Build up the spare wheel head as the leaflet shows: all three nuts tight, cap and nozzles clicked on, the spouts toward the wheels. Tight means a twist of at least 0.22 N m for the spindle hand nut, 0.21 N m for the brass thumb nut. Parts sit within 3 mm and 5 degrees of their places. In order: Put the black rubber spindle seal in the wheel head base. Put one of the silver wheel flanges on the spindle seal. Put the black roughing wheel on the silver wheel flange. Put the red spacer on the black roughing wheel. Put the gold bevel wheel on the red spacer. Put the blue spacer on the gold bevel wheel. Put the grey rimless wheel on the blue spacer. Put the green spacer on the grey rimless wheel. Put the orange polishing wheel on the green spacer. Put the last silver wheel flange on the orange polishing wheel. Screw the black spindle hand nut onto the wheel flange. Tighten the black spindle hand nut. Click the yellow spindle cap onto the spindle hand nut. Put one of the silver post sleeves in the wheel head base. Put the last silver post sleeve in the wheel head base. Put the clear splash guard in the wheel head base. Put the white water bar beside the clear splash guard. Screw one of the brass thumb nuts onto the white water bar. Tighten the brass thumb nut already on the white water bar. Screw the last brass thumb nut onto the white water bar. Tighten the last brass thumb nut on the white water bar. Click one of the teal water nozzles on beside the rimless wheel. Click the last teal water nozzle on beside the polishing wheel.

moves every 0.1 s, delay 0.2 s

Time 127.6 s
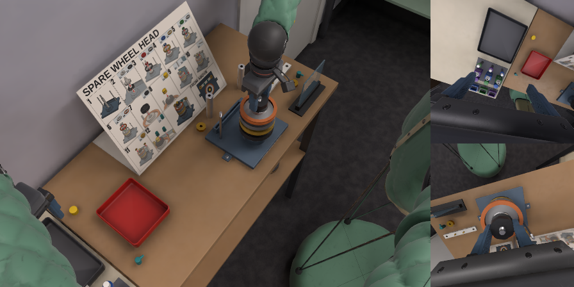C558 R523718421499600500430499429044e575637534 L414681313500600500547500588110e506592229

R502499500500553500500
R502499500500554500500
R502499500500553500500e497507498
R502499500500554500500
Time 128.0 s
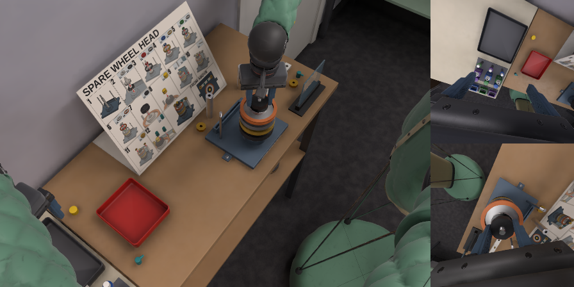C558 R523718421499600500400499502044e575639534 L414682313500600500547500588110e506593229

R502499500500554500500
R502499500500554500500e498509500
R502499500500555500500
R502499500500553500500e498506499
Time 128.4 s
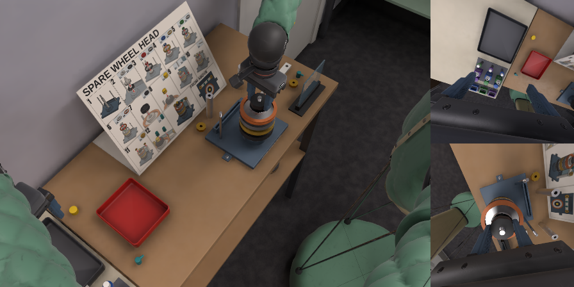C558 R524718421499600501432499573044e576642534 L414682313500600500547500588110e506592229

R502499500499554500500
R502499500500554500500
R502499500500553500500e498509498
R502499500499553500500
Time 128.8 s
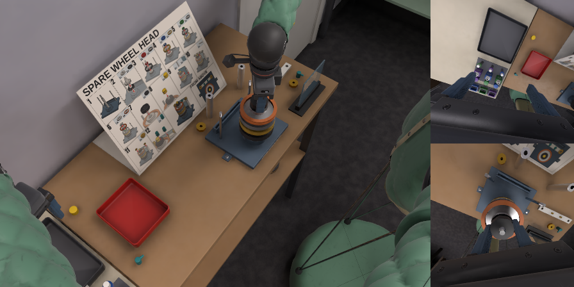C558 R524718421500600501508499600044e576645534 L414681313500600500547500588110e506592229

R502499500500555500500e499510499
R502499500500555500500
R502499500499552500500e500509499
R502499500500540500500
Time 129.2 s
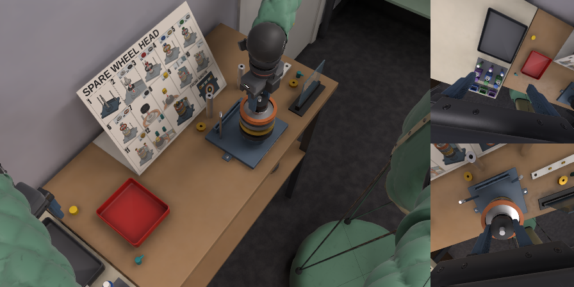C558 R524718421500600501578499563044e576648534 L414682313500600500547500588110e506592229

R502499500500525500518
R502499500500512500500
hold
hold
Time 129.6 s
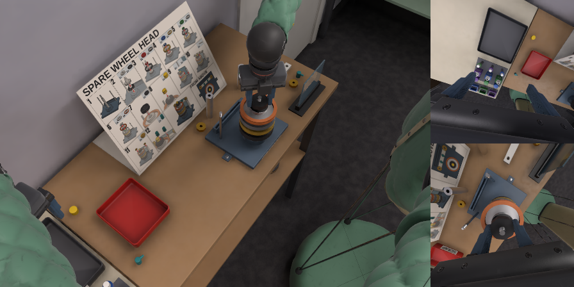C558 R524718421501600500600499509044e577650534 L414681313500600500547500588110e506592229

R501499500499497500500
R501499500499480500500
R501498501500459501500e497495498
R501498501500448501500
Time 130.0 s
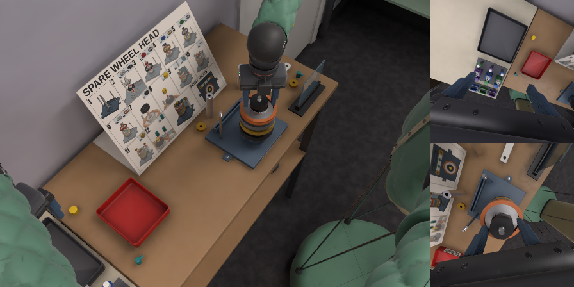C558 R524718421501600500600499507062e577651534 L415681313500600500547500588110e506592229

R501498500500447500500e496492498
R502499500500447500500
R502499500500446500500
R501499501500446500500e496495497
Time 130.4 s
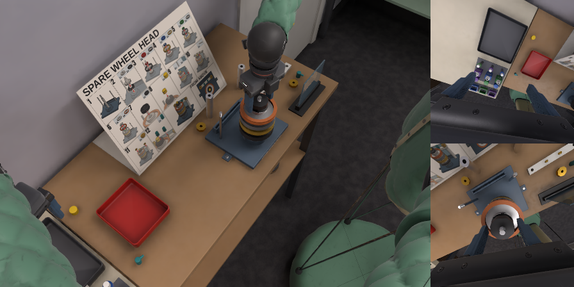C558 R524718421501600500572500569062e576647534 L414681313500600500547500588110e506592229

R501499501500447500500
R502499500500448500500
R502499500499447500500e497496498
R501498500499446500500
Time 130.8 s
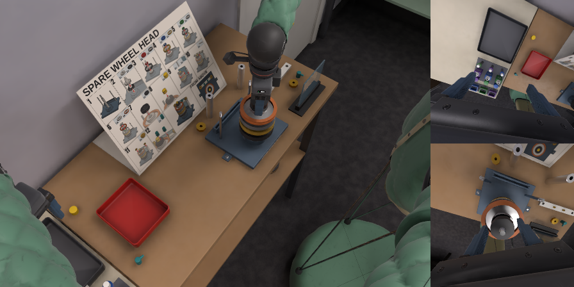C558 R523718421501600501499499600062e576645534 L414682313500600500547500588110e506592230

R501498501500447501500e498493499
R502499500500447501500
R502499500500447500500
R501499500500447500500
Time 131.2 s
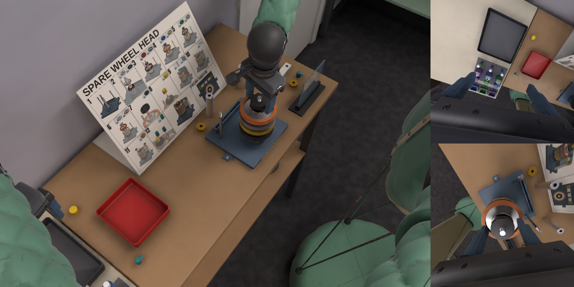C558 R524718421500600500427500569062e575642534 L414681313500600500547500588110e506592229

R501498501500447500500e498495499
R502499501500446500500
R502499500500447500500
R502499500500447500500e496496496
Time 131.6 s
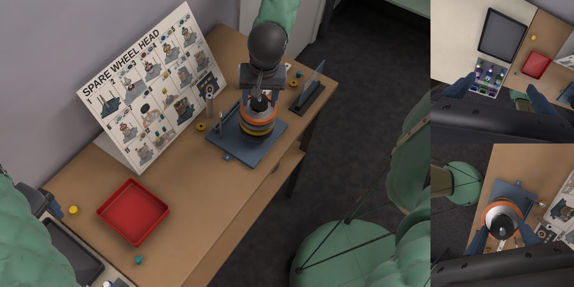C558 R523718421500600500400500495062e575639534 L414682313500600500547500588110e506592230

R501498500500446500500
R501498500500446500500
R501498500500447500500e497497498
R502499501500447500500
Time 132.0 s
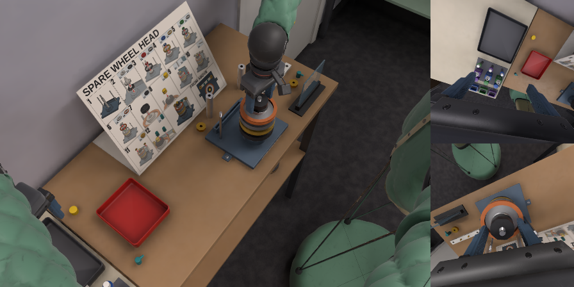C558 R524718421499600500435500424062e575637533 L415682313500600500547500588110e506592229

R502499500500447500500e497496498
R502499500500447500500
R501499500500447500500
R501499501500447500500e496498496
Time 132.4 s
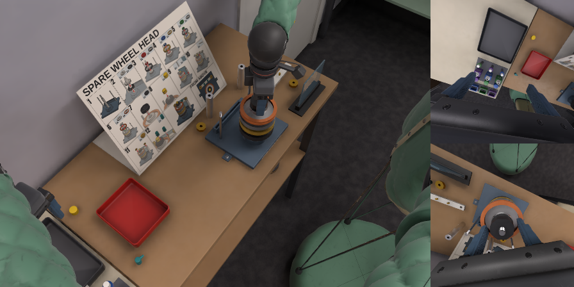C558 R524718421500600500510500401062e575635533 L414682313500600500547500588110e506592229

R502499501500461500500
R502498500500482500500
hold
hold
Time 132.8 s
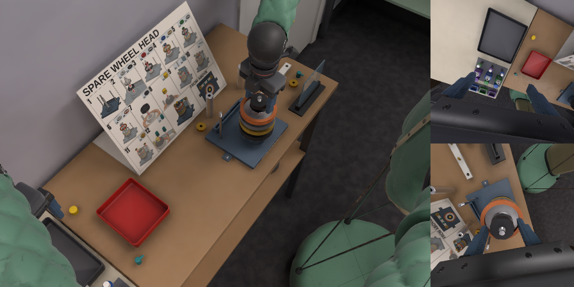C558 R524718421500600500573500432062e574633533 L414681313500600500547500588110e506592229

R501499501500500500460
R501499501500500500460
R501499501500500500460
R502499500500500500460
